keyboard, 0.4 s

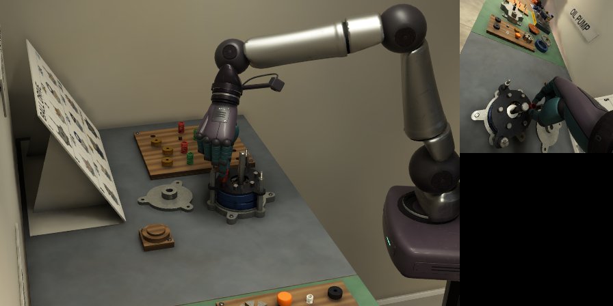R 8 765 1334, 0 100 -1, -24 -1 -97, 4, tips 15 32 124, 16 58 126, 7 44 64, -11 42 57, -22 42 52. Base. Camera 844, 1 48 88, 100 -3 0

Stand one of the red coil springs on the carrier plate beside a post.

> f1 x4
